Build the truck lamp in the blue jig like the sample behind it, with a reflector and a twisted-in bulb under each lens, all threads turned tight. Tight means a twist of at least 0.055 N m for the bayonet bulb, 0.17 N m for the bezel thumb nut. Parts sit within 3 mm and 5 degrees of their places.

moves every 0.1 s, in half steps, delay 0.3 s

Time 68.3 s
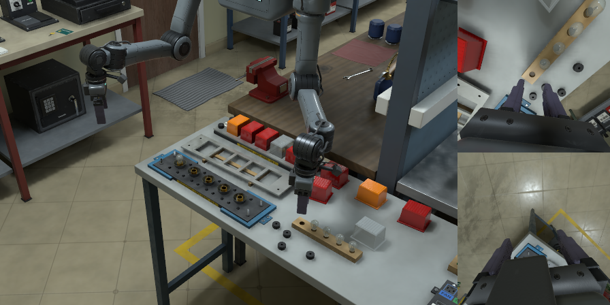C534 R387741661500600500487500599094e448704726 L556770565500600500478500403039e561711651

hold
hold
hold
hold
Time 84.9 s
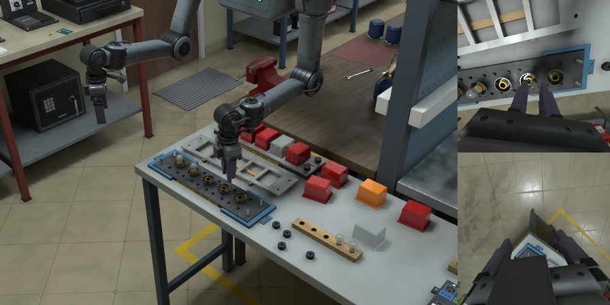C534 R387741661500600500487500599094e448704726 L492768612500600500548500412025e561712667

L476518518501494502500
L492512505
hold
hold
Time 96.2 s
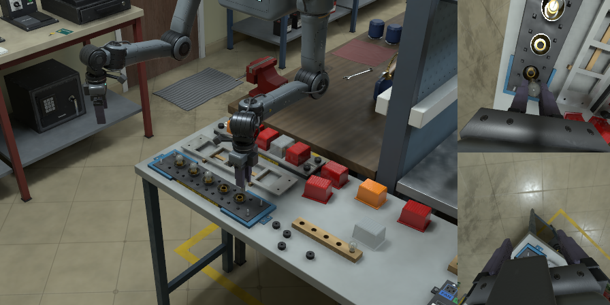C534 R387741661500600500487500599094e448704726 L503768601501600499555500584025e566712662

L474520519500494500500
L493514507
L498504501
hold
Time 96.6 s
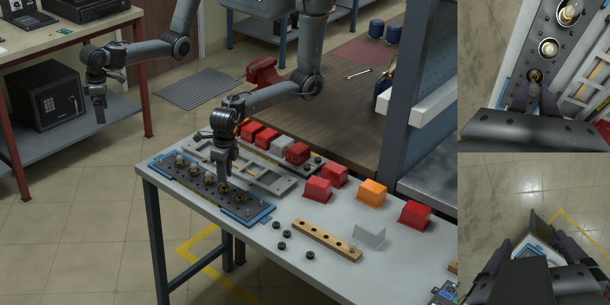C534 R387741661500600500487500599094e448704726 L492772609500600500546500589025e561712662

hold
L501504502
L501508502
L501510502
L501512502
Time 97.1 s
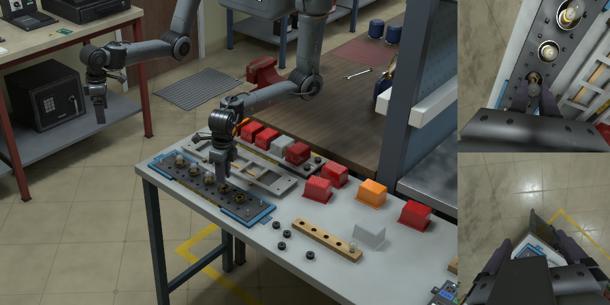C534 R387741661500600500487500599094e448704726 L492772609500600499546500589025e561712662

L501516502
L500520500
L500518500
L500514500500506500500
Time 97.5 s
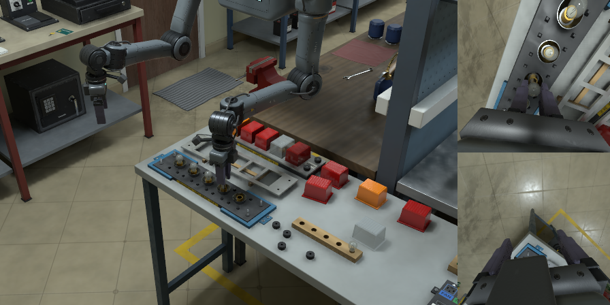C534 R387741661500600500487500599094e448704726 L492775610500600500546500589025e560712664

L500508500500544500500
L500504500500584500500
L500504500500600500500
L500504500500604500500
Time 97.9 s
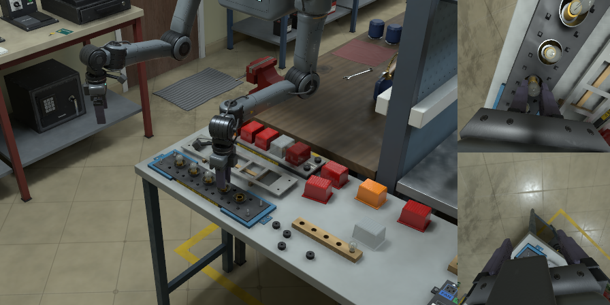C534 R387741661500600500487500599094e448704726 L492778609500600500552500586025e559712665

L500502500502604499500
L500502500502598499500
L502500499500562500500
L502496499
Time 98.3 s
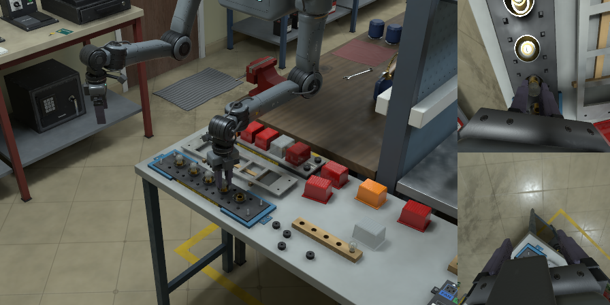C534 R387741661500600500487500599094e448704726 L492778609500600500596500527025e562712666

L500496500500504500500
hold
hold
L499496498500502500511
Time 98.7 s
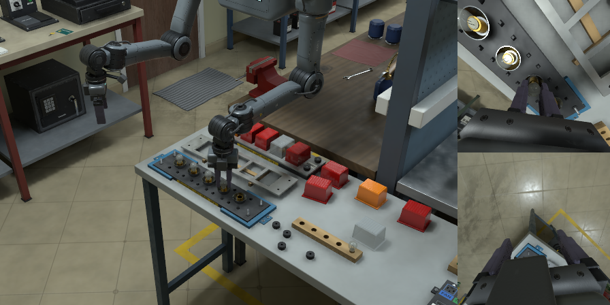C534 R387741661500600500487500599094e448704726 L492778610500600500600500491025e562712666

hold
hold
hold
hold
hold
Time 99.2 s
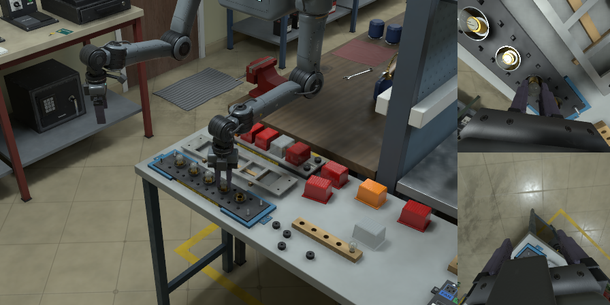C534 R387741661500600500487500599094e448704726 L492778609500600500600500490034e562712665

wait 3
L501488502
L502474499
L507458496
L516450487500500500503
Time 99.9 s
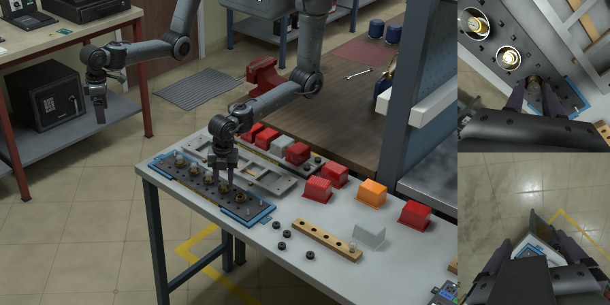C534 R387741661500600500487500599094e448704726 L492777609500600500600500490036e562712666

L541462468
L567478449
L581492440
L581500438
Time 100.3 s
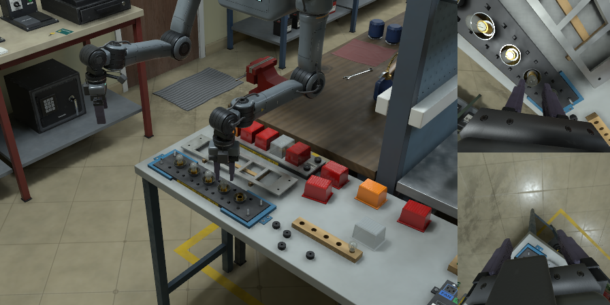C534 R387741661500600500487500599094e448704726 L495768607500600500600500490036e564712666

L583504437
L584502435
L584502435
L583502437
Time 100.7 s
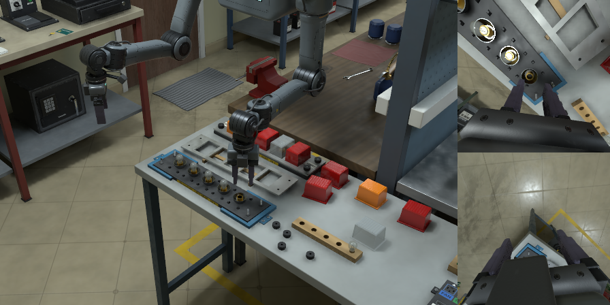C534 R387741661500600500487500599094e448704726 L512767594500600500600500490039e564712668

L582502435
L584502435
L584502435
L584502435
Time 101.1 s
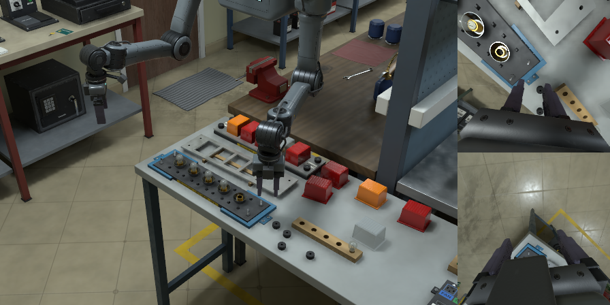C534 R387741661500600500487500599094e448704726 L531767580500600500600500490039e562712664

L584502435
L584502435
L584502435
L584500435
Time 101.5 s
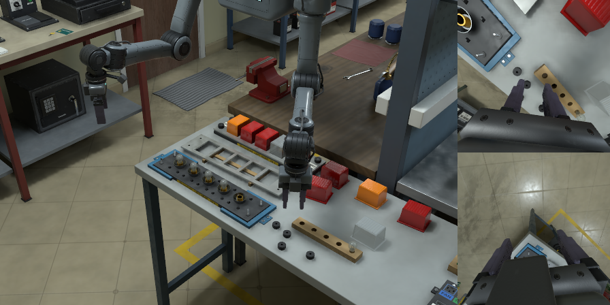C534 R387741661500600500487500599094e448704726 L550768565500600500600500490039e561711654

L584500435
L583502437
L576508444
L563514454
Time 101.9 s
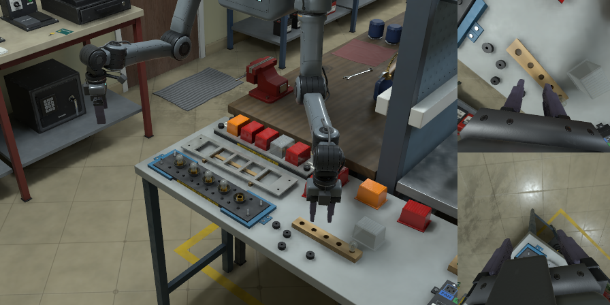C534 R387741661500600500487500599094e448704726 L568769551500600500600500490039e565708639

L541518468e529478460
L522518483
L508512495
hold
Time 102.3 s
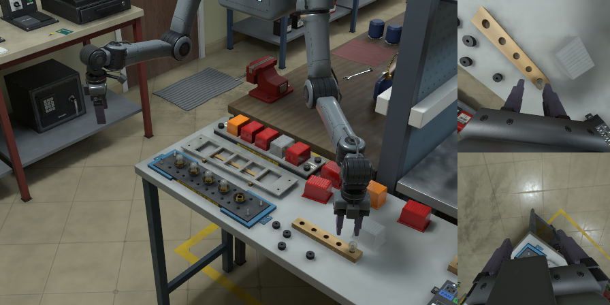C534 R387741661500600500487500599094e448704726 L584771539500600500600500490039e571702627

hold
hold
hold
hold
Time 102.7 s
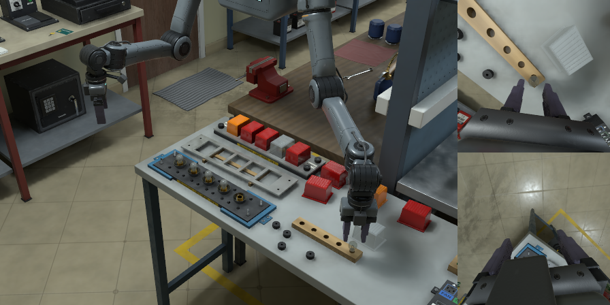C534 R387741661500600500487500599094e448704726 L585773538500600500600500490039e572701626

hold
L501502502
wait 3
L500508500
L500518500
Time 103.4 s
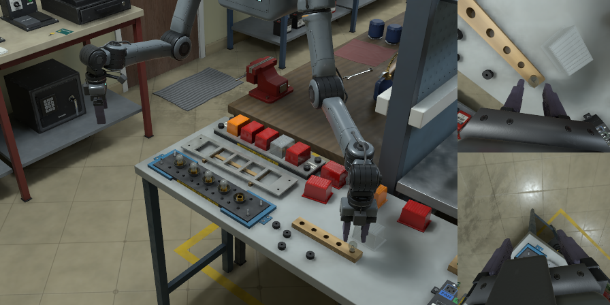C534 R387741661500600500487500599094e448704726 L586773538500600500600500490039e573702626

L500526500
L499530498
L500526500
L500518500
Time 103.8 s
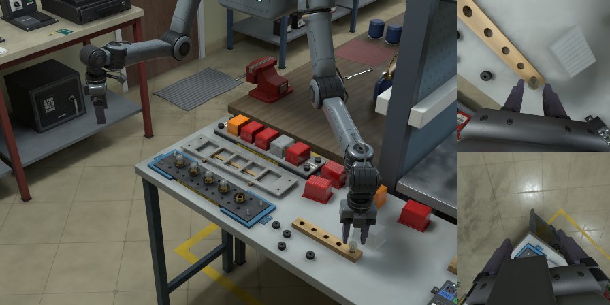C534 R387741661500600500487500599094e448704726 L585777538500600500600500490039e573701625

L500510500
L500504500
hold
L500500500500498500485
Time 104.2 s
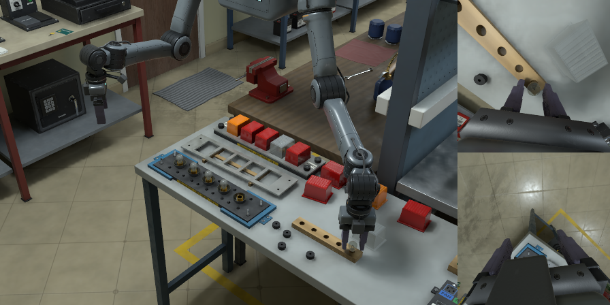C534 R387741661500600500487500599094e448704726 L585781538500600500600500490039e573700624

hold
hold
hold
hold
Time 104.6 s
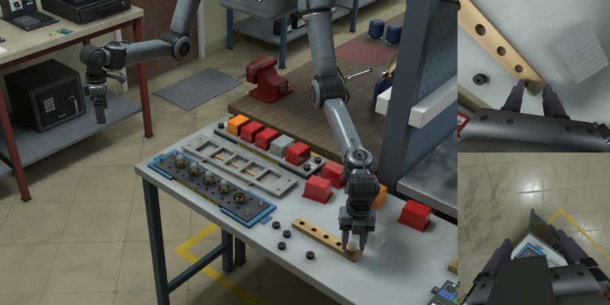C534 R387741661500600500487500599094e448704726 L585781538500600500600500491039e573700624

hold
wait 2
L500492500
L500482500
L500466500
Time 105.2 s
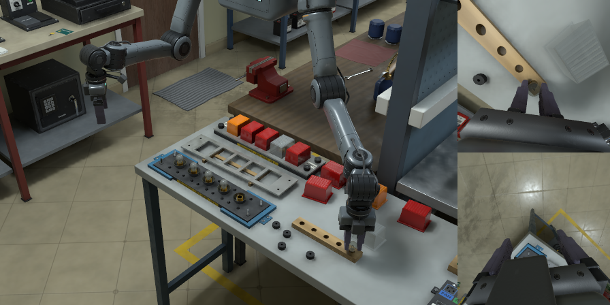C534 R387741661500600500487500599094e448704726 L585781538500600500600500491025e573700624

L500450500
L502444499
L500448500
L500462500
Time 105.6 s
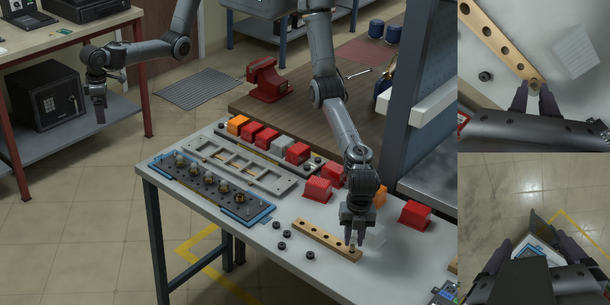C534 R387741661500600500487500599094e448704726 L585774538500600500600500491025e572702626

L500476500
L500488500
hold
hold
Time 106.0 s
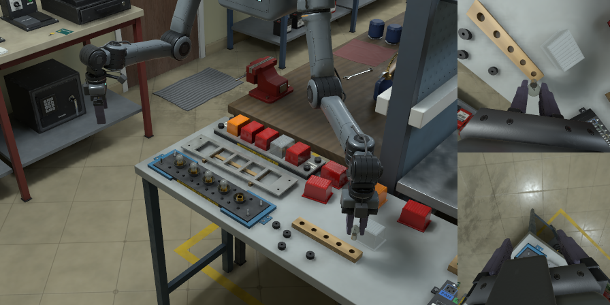C534 R387741661500600500487500599094e448704726 L585765538500600500600500491025e571702627

B500499501
B501491507
B503477518
B506462529
B509452537
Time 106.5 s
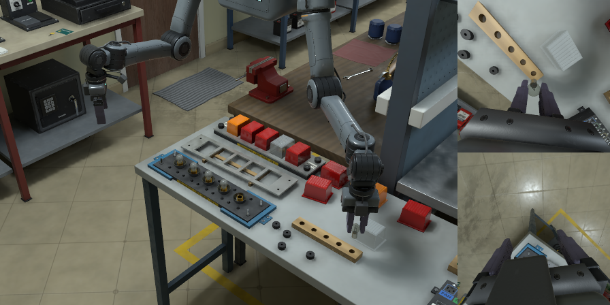C534 R387741660500600500486500599094e447704726 L586764539501600500600499492025e571702628

B510447542
B510448541
B508454536
B506465528
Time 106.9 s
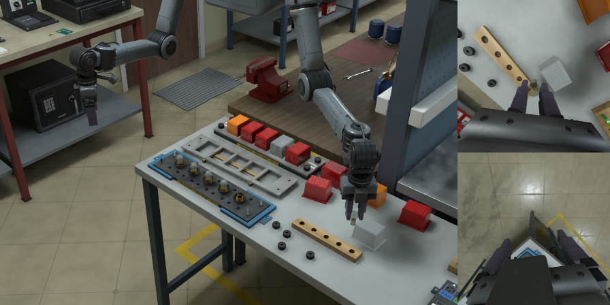C534 R377741657500600500476500597094e429704728 L587765558500600500600500502025e563702644

B503480516
hold
hold
hold
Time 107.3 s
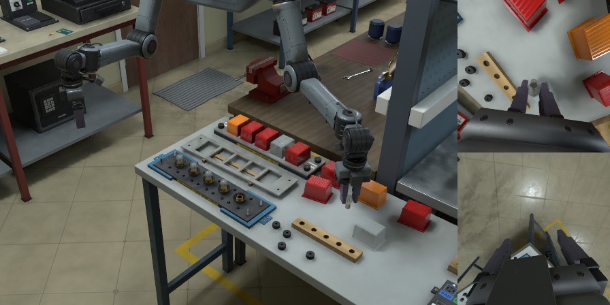C534 R368741653500600500467499594094e415704729 L587765573500600500599500511025e556702657

hold
hold
hold
hold
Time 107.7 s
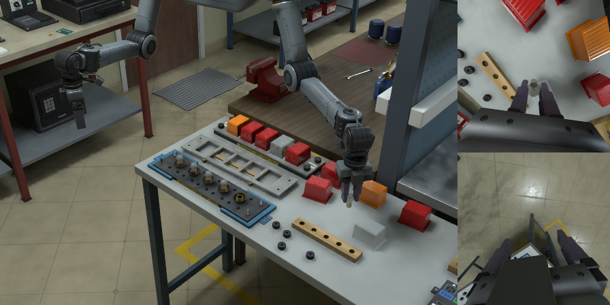C534 R369741653500600500467500595094e415704728 L588765572500600500599500511025e556702657

L488500503500498500500
L470502510500494500500
L444504517500488500500
L423504524500484500500
L406504528500482500500
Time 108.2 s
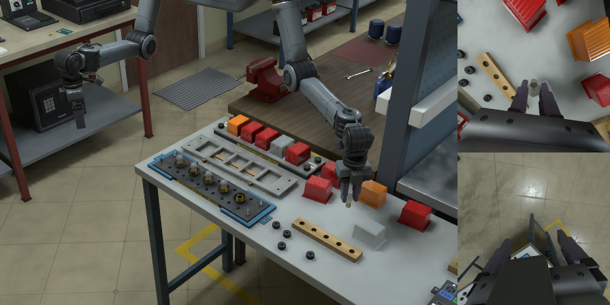C534 R369741653500600500467500595094e415704729 L586765573500600500599500512025e554703658

L397504529500480500500
L394504531500478500500
L394504531500478500500
L395506530501478502500
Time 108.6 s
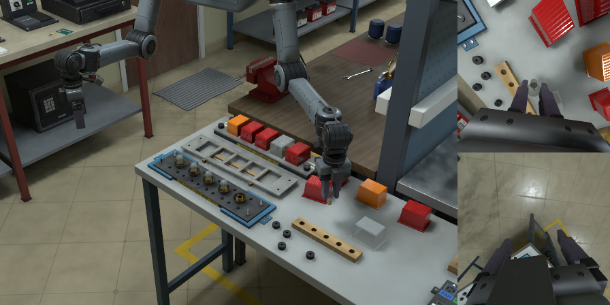C534 R369741653500600500467500595094e415704729 L568765578501600500597499525025e546708668

L395504530501478502500
L394504531500478500500
L395504533500478500500
L395506533500478500500
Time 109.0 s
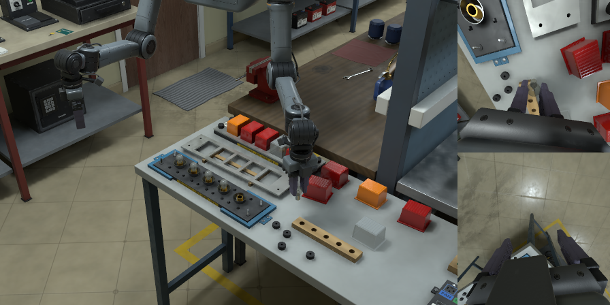C534 R369741653500600500467500595094e415704729 L544766585501600500591500541025e540710677

L397506529500480500500
L405510526501482502500
L418514525501482502500
L444518517500488500500
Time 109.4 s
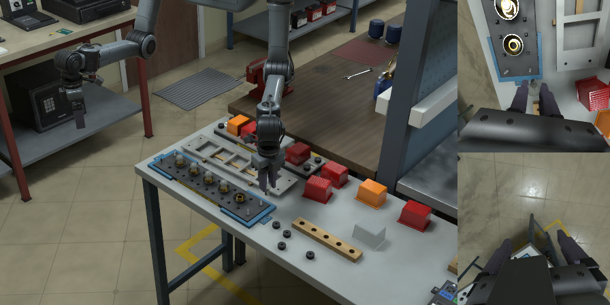C534 R369741653500600500467500595094e415704729 L521767592501600500583499556025e539711681

L472520509500494500500
L489514502
hold
hold
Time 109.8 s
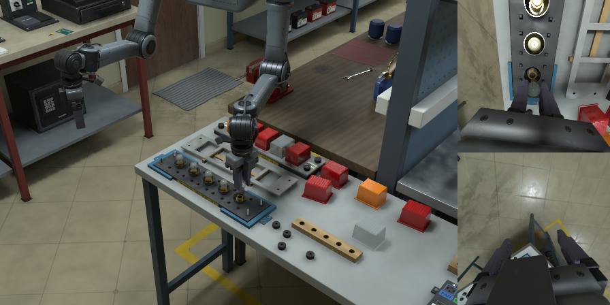C534 R369741653500600500467500595094e415704729 L506771597501600500576499564025e536711681

hold
hold
hold
L502500499
hold
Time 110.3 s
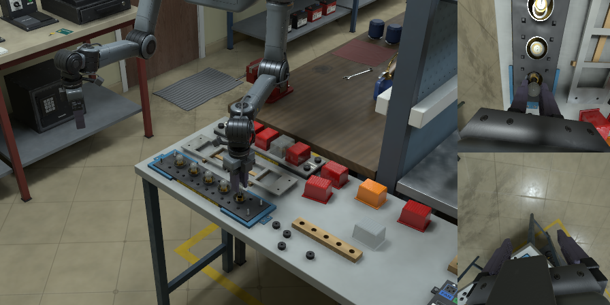C534 R369741653500600500467500595094e415704729 L505772597501600500576499565025e536711681

L502500499
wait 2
L500504500
L500508500
L501510502
L501512502
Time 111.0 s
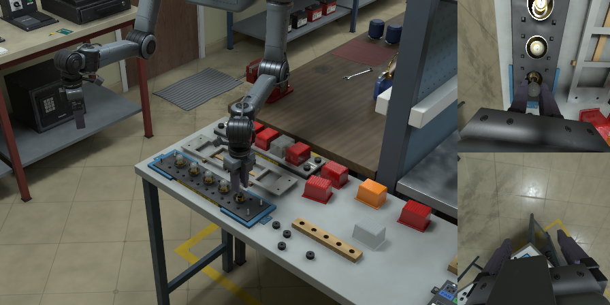C534 R369741653500600500467500595094e415704729 L505772597501600500576499565025e536711681

L500516500
L497518499
L500518500
L500514500498508501500
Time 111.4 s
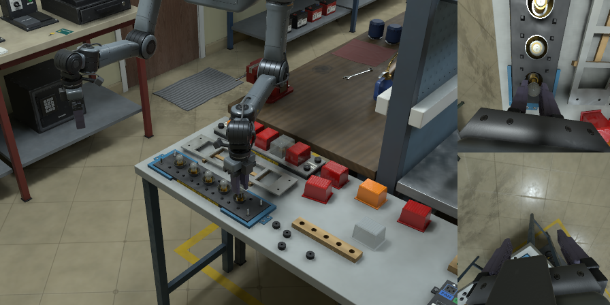C534 R369741653500600500467500595094e415704729 L505775597501600500576499565025e535711681

L500508500498544501500
L500504500500582500500
L500502500500600500500
L500502500500604500500
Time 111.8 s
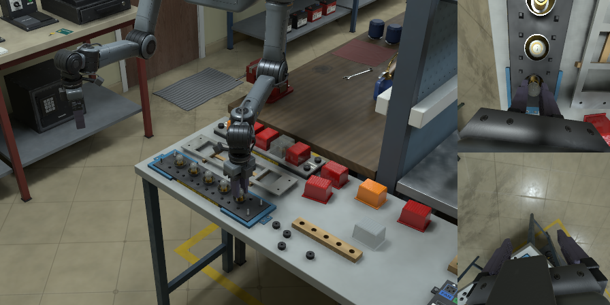C534 R369741653500600500467500595094e415704729 L505778597500600500581500559025e535711682

L500502500500604500500
L502500499502596499500
L502498499502560499497
L500496500
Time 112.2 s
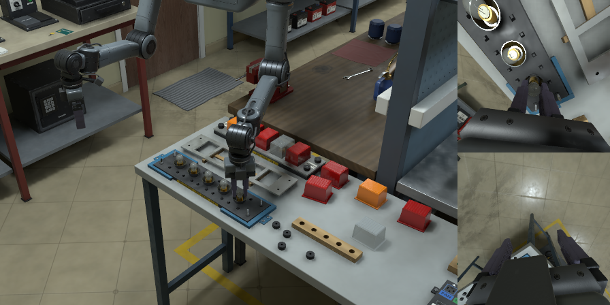C534 R369741653500600500467500595094e415704729 L505778597500600499599500488025e537711681

hold
L500496500
hold
hold
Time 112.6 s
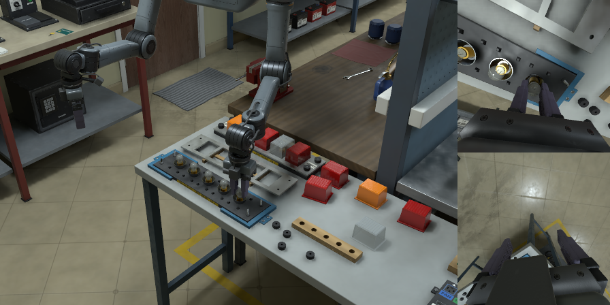C534 R369741653500600500467500595094e415704729 L505778597500600500589500454025e537711680

hold
hold
L499496498498500501511
hold
L500498500500500500500
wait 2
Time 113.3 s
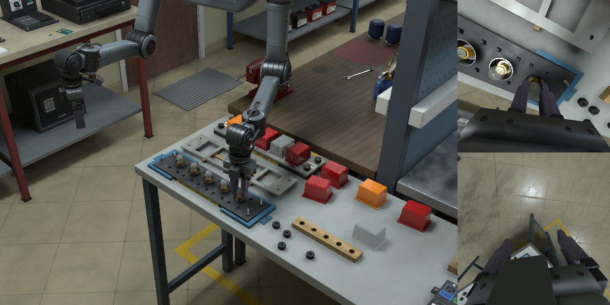C534 R369741653500600500467500595094e415704729 L505778597500600499589500454031e537711680

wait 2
L500488500
L503472501
L509456499500494500500
L522448500500484500540
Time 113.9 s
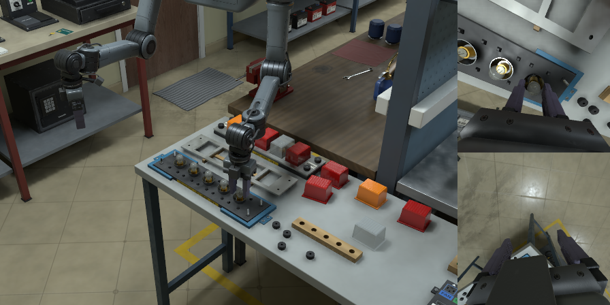C534 R369741653500600500467500595094e415704729 L505777597500600500589500454036e537711681

L554460503500458500540
L588480507502434499540
L605494508502422499540
L609500506500418500540
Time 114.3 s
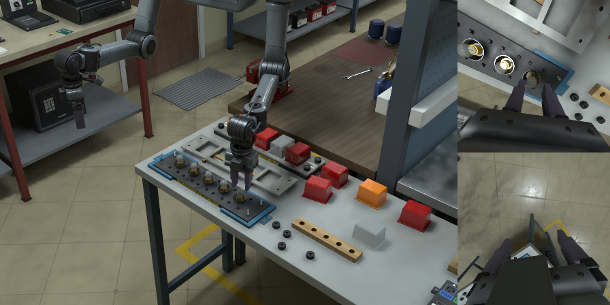C534 R369741653500600500467500595094e415704729 L509768597500600499593500463036e536712684

L609502506499418498540
L607502507499418498532
L608500504500418500500
L606500505500418500500
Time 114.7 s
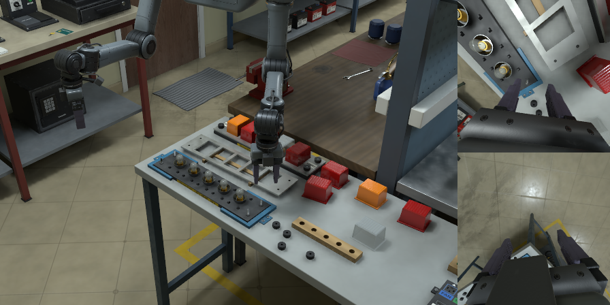C534 R369741653500600500467500595094e415704729 L532766598500600500598500522065e539712689

L607500507501418497500
L609500506501418497500
L610500505500418500500
L608500504500420500500
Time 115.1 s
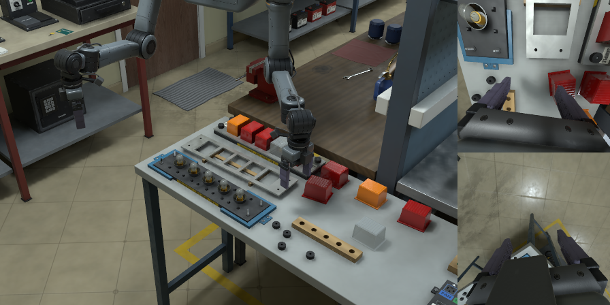C534 R369741653500600500467500595094e415704729 L556767600500600500566500575090e542712689

L607502507501420497500
L609500506501418497500
L609500506500418500500
L606500505500420500500
